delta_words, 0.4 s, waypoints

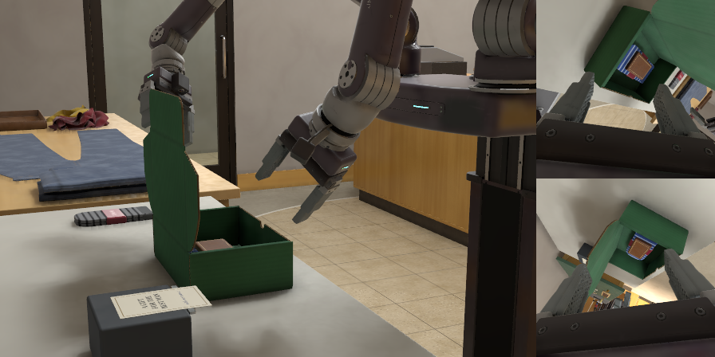R -200 181 1368, 6 76 -64, 61 48 63, 94. L 22 228 1007, -49 76 44, -62 -65 44, 77. Base. Camera 1204, 0 20 98, 100 1 0

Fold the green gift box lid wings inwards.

R left 40 down 6 near 16 cw 26 tipright 24 L left 15 up 17 near 41 tipaway 17 ccw 26 tipright 14 B500500500
